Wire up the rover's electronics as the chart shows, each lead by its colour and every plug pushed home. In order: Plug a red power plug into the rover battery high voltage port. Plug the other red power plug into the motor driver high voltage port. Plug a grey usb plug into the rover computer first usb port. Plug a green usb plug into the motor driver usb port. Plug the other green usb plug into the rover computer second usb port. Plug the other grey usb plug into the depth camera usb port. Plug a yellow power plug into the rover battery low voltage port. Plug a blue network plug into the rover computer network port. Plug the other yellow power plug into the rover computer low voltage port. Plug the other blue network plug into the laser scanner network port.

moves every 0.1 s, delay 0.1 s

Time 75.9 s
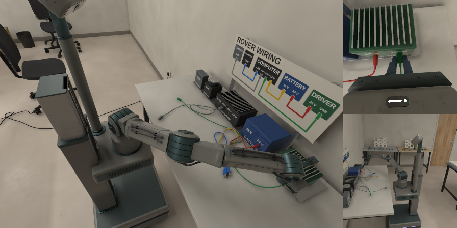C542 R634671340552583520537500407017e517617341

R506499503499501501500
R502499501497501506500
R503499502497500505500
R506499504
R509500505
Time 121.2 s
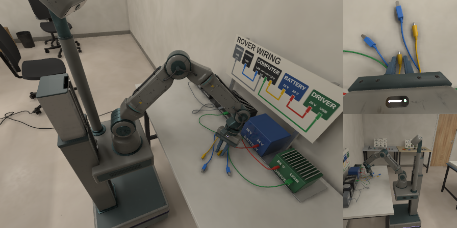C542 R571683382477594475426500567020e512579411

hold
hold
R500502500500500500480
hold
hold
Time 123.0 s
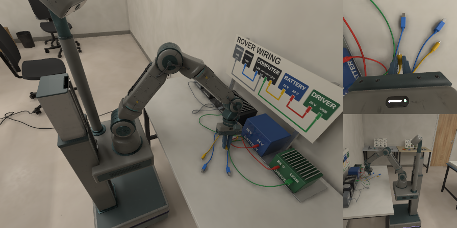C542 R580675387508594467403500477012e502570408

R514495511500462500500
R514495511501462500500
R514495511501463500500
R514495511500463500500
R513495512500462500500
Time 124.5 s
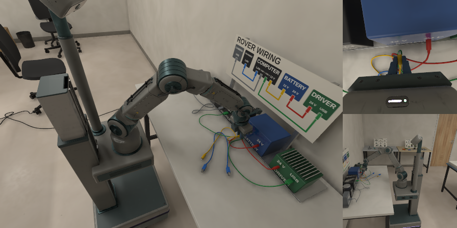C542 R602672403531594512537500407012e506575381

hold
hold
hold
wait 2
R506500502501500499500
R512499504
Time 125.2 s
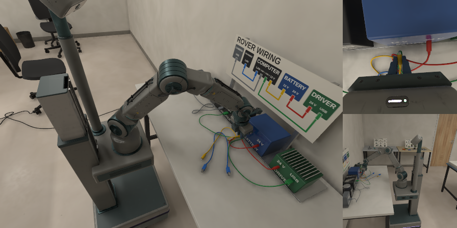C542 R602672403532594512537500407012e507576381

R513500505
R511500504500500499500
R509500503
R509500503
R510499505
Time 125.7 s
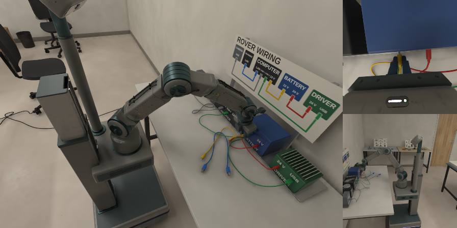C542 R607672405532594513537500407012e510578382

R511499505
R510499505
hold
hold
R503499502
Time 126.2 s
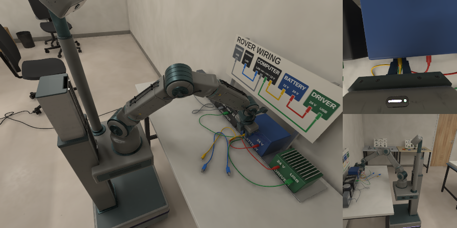C542 R609672405531594512537500407012e512580383

R500499501
R499499501
R499499501500500499512
R499499500
hold
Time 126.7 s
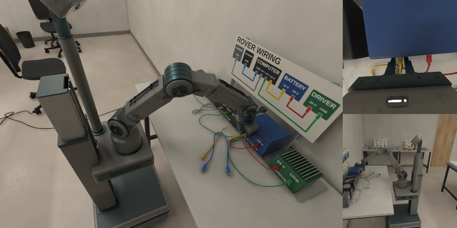C542 R609672406533594512537499407024e511579383

hold
R499498499
R494489496500502500500
R489480490499507500500
R487480479496518499500
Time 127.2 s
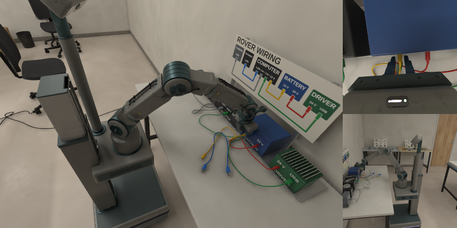C542 R606668404533594511533499406024e508576383

R487487470493529498500
R487494466491535498500
R486496465491537499500
R486497465491537500500e498498522
R486498465491537501496
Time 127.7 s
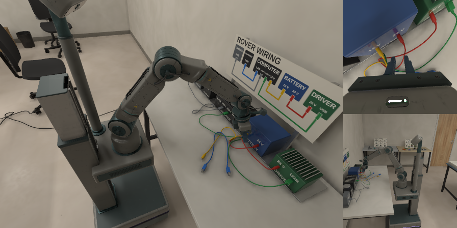C542 R599664387532592478476486404024e502570396

R485499466491537503500
R484501468491537504500
R484504469492536505500
R484506470493536506500
R483510472494536507500
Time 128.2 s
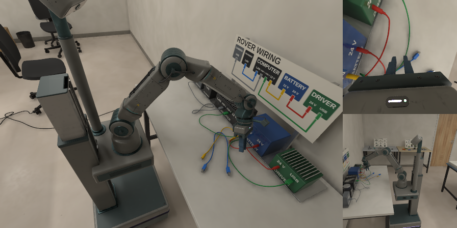C542 R591664373506589455429472435020e507573402

R484513475495536508500
R484516477496536508500
R485517478496535508500
R487515483497529507500
R491512488499522506500
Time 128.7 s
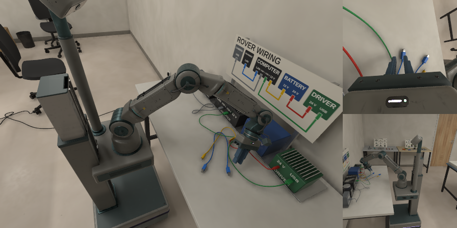C542 R583672360463583459410457494020e524590400

R495506494500512503500
hold
hold
R500500500
hold
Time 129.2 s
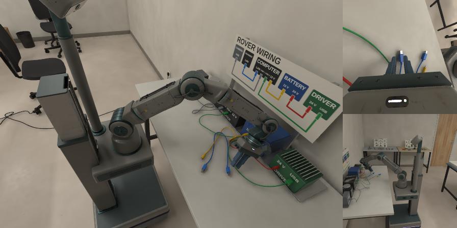C542 R581674358456582463411455504020e527593398

hold
R495505500
R492510500500501500500
R493513500
R496514501
R498513501
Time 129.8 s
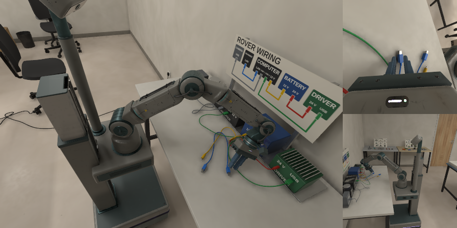C542 R579678358456582463411455505020e527593398

R497511500
R496506500
R492505500
R490505500500500499500
R490506500500500498500
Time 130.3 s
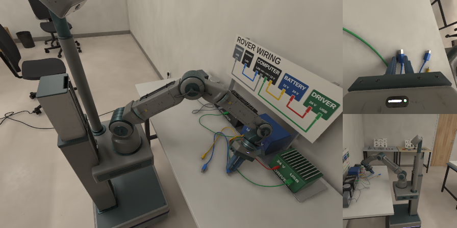C542 R578680358456582463411455505020e527593399

R493504500500500494500e488485498
R493502500500500491500
R493503500500500487500
R496505500500500484494
R498506500500500482496
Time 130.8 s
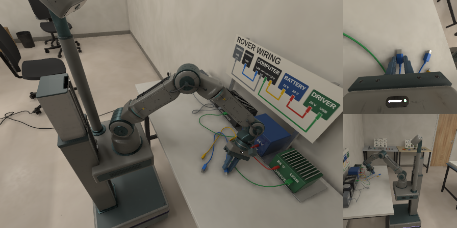C542 R574681359467587462406466505020e520585399

R499506500500500482500
R499506500500500483497
R500505499500500484500
R500505499500500490492
R500504499500500496492
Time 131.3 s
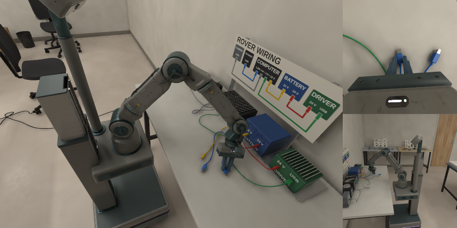C542 R573683359495592461400497505016e509575401

R500504499500500500493
R500504499500500501500
hold
hold
hold
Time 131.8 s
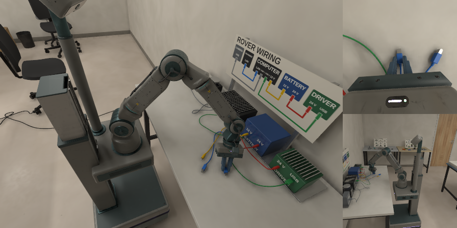C542 R573683359498592461400500505015e508574402

hold
R500490501500496500500
R499476504500491500500
R495463516500483500500
R491461529500477500500
R490464541500473500500
R489470547500472501500
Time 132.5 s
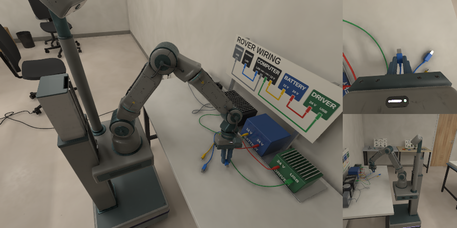C542 R571669367509592462402501479015e492564403

R490479552500471501500
R490486555500471500500
R491493557500471500500
R492497559501472500500
R493499559501472501500
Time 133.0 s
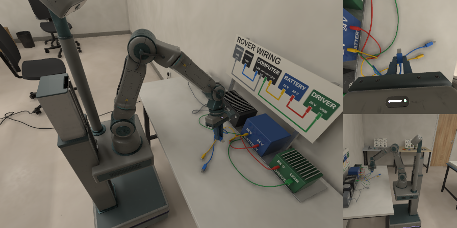C542 R567660395526592471426500433015e476559405

R492499559500472500500
R491499559500472500500
R492499560501472500500
R495502559501473501500
R497505558500473500500
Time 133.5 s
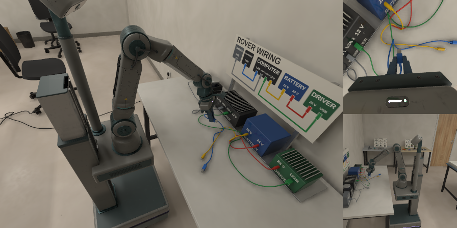C542 R563660425537592487466500406015e472558408

R501508557500473500500
R504509555501473500500
R508512553501474500500
R511515550501475500500e529511508
R514516546500477500500
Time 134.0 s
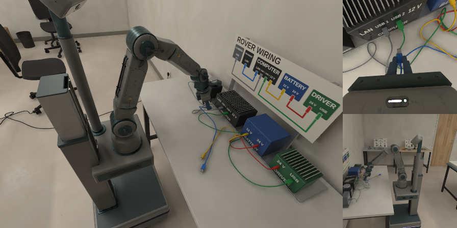C542 R565664454539592505513500401015e482561413

R517516539500481500500
R518514527501487500500
R518512515501493500500
R512507506
hold
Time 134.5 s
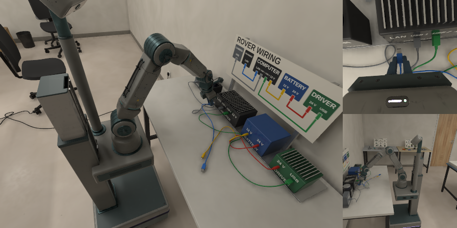C542 R574672468536592514537500407015e495568416

R500500500
hold
hold
hold
R506499501500500499500
R512499503501499499500
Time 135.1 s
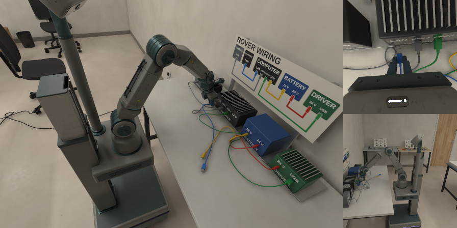C542 R574672469536592514537500407015e496568417

R513499504
R511500504
R510500504500500499500
R510500504
R511499504
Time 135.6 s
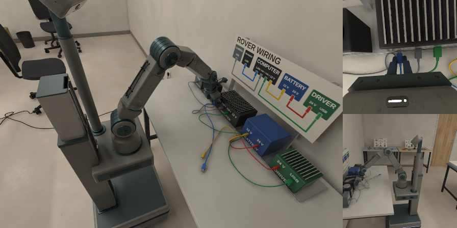C542 R580672470537592515538500407015e499570417

R511500504
R511500504
hold
hold
R503500501
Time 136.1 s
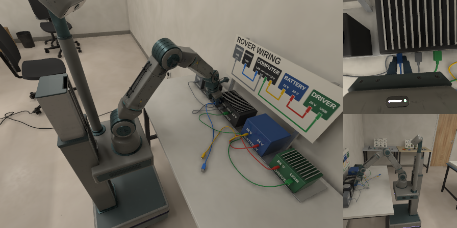C542 R581672471536592515538500407015e501571418

R500500500
R499500500
R499499499500500499512
R499499499500500500500
hold
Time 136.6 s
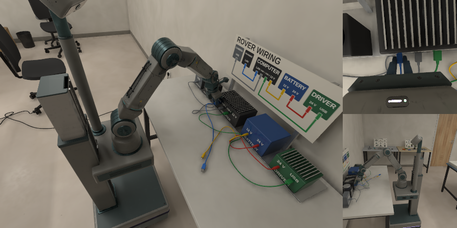C542 R581672471537592515538500407027e500570418

hold
R499499500
R495489496500502500500
R490480490500505500500
R487478474500516500500
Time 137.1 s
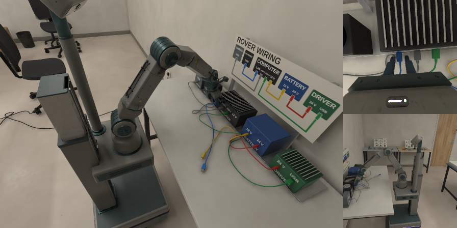C542 R579668469537592514535500406027e496568416

R487485460500528500500
R488491452500535500500
R488495450500537500500
R488499450500537501500
R487501450499537501500
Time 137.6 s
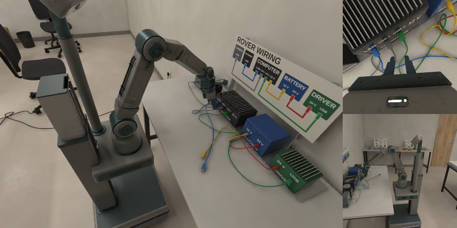C542 R573663449540592495485501401027e485563416

R487502450499537500500
R486502451499537500500
R486503451500537500500
R486503451500536500500
R485503451500536501500
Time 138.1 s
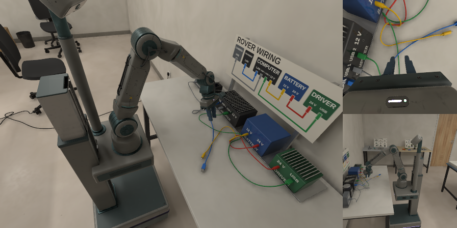C542 R566664424528592472428501431027e481561416

R485503452500537501500e505501493
R485504453500537500500e508501493
R485504453499536500500e508502494
R484505454499536501500
R485508456500536501500
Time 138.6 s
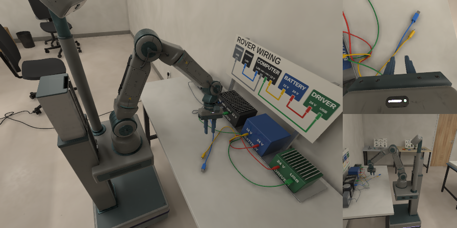C542 R557667397502592461400500495027e484562412

R486511457500536500500
R486514460500535500500
R488514468500529500500
R492511477500521500500
R496506488500511500500
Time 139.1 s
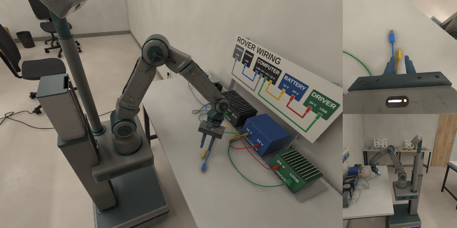C542 R550673379482592466412500548027e492565410

R499502495
hold
hold
hold
R500509500
R499518500500500500493
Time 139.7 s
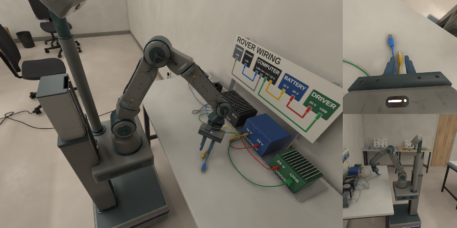C542 R550674378480592467414500551027e493566409

R500522500
R500519500
R500514500
R501510499
hold
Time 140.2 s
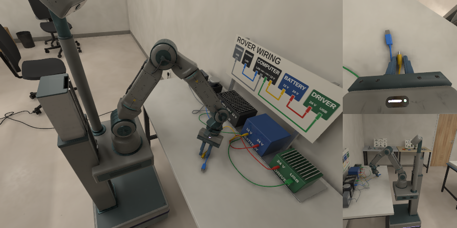C542 R550683378480592467414500551020e499569411

hold
R500502500500500500480
hold
R500502500
hold
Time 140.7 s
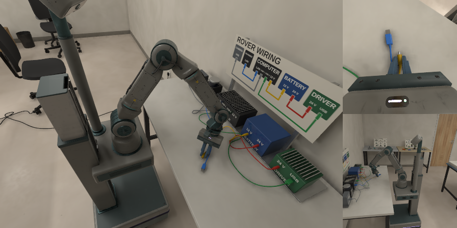C542 R550683378480592466414500551012e499569411

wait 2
R501490500500493500500
R503478502500484500500
R509470509500474500500
R514472517500467500500
R519477522500464500500
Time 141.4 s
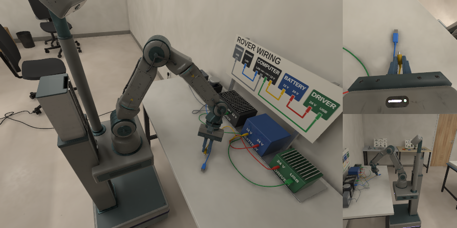C542 R553673381492592462402500520012e489564410

R519480524500463500500
R519483526500463500500
R519485528500464500500
R518488529500464500500
R518491531500463500500
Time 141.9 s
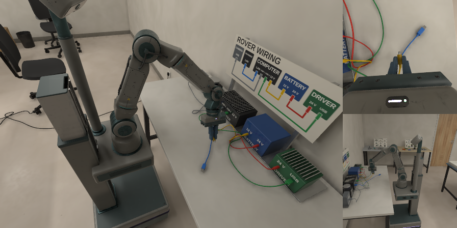C542 R563664394517592465410500457012e481560409

R517494533500463500500
R517496534501464500500
R517498535501464500500
R516498535500463500500
R516500535500463500500
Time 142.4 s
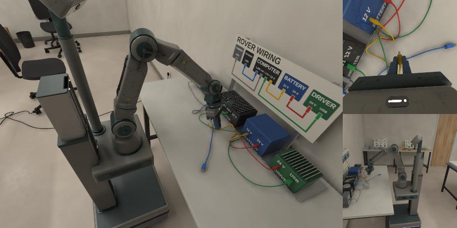C542 R572662412534592482455499411012e480560408

R516503534501463500500
R518507531501463500500
R519511529500464500500
R521515527500466500500e529511485
R522517524501470500500
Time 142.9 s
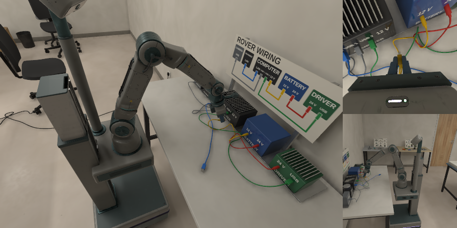C542 R581666426538592504511499401012e486562406

R522516517501479500500
R519513512500488499500
R512507506500495499500
hold
hold
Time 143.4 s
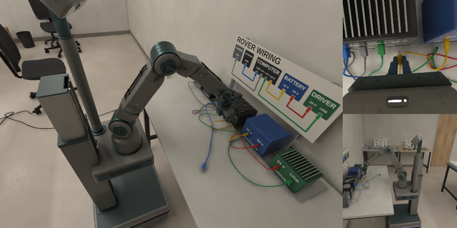C542 R590672433536592514537500407012e499568401

R499500500
hold
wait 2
R506499502
R512499503
R513500504
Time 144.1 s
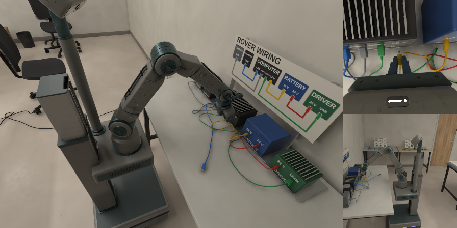C542 R592672433536592514537500407012e501569401

R511500504500499499500
R510499504
R509500504
R510500504
R511499505
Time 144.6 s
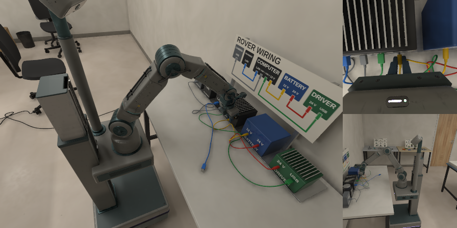C542 R596672435536592514538499407012e504571402

R510499505
hold
hold
R503499501
R500499500
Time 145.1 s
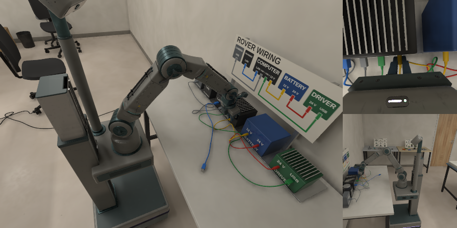C542 R597672435536592514538499407012e505572402

R499499500
R499499500501500499512
hold
hold
hold
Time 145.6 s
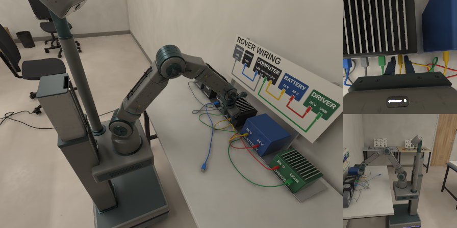C542 R597672435537592515538500407024e504571401

R499498499
R494489496500502500500
R488480491501505501500
R481479481503516501500
R477485471505527501496
